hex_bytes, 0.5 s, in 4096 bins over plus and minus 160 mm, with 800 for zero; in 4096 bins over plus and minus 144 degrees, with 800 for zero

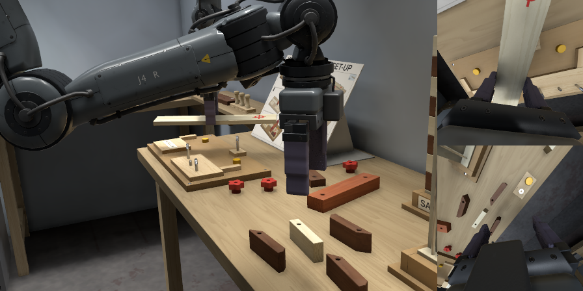R 110 223 636, 0 100 0, -41 0 -91, 94. L -37 299 1393, -1 100 7, -12 7 -99, 56. Base. Camera 1222, -2 27 96, 100 6 0

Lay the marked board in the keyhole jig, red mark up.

8008008008008008000006FB85A8DE81D824A50810800800800
